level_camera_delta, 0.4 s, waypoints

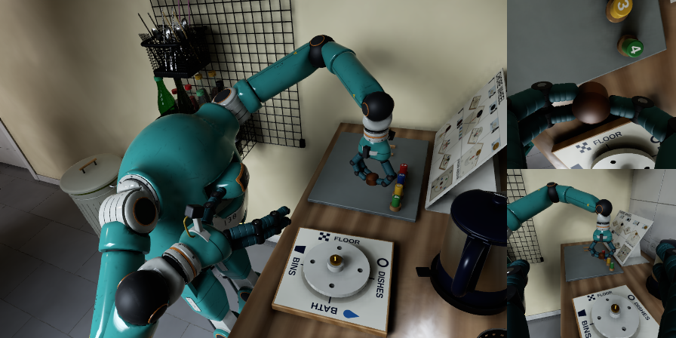R -73 423 468, 62 7 78, 78 -4 -62, 126, tips 0 -75 146, 12 74 147, -12 74 147. L 239 663 778, -1 100 0, 61 1 -79, 26, tips 0 23 129, 12 -20 130, -12 -20 131. Base. Camera 777, -9 59 80, 99 15 0

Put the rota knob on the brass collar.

R500500500 L472497455500449500486t500495498i500504499m500506498 B500500500
